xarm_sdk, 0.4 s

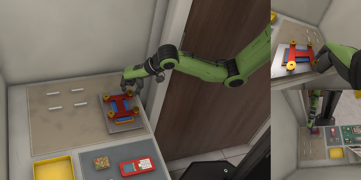R 527 -234 882, 3 8 -100, 93 -38 0, 10, tips 15 29 124, 15 64 125, 7 44 65, -10 42 58. Base. Camera 670 477 1706, -15 -65 -74, -99 10 11
arm.set_servo_cartesian([527.1, -234.2, 882.0, 179.9, -4.9, 67.8])
arm.set_gripper_position(91)
arm.move_thumb(15.0, 28.5, 124.2)
arm.move_index(15.4, 63.5, 125.2)
arm.move_middle(6.8, 44.0, 65.2)
arm.move_ring(-9.9, 41.9, 57.9)
base.move(0.0, 0.0, 0.0)

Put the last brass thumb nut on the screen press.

arm.set_servo_cartesian([525.6, -235.5, 881.8, 179.6, -16.3, 54.0])
arm.set_gripper_position(0)
arm.move_thumb(16.3, 34.0, 123.0)
arm.move_index(16.1, 57.3, 123.6)
arm.move_middle(6.8, 44.0, 65.3)
arm.move_ring(-9.9, 42.3, 57.6)
